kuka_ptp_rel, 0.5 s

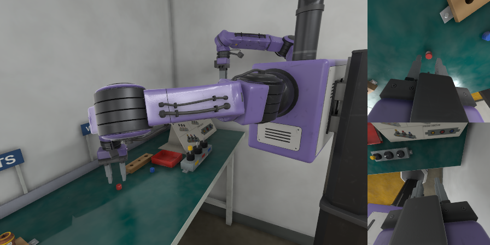R joints 137 43 67 101 -17 -117 68, 460 -180 348, 0 0 -100, 39 -92 0, 31. L joints 98 73 66 93 -63 -87 16, 495 439 49, 0 0 -100, -47 -88 0, 37. Torso joints 715. Base. Camera -121 651 419, 71 -65 -27, -68 -73 -5

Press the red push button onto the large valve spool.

L: PTP_REL {A1 -1.88, A2 -1.23, A3 -0.89, A4 -1.30, A5 -1.39, A6 3.39, A7 -1.31}
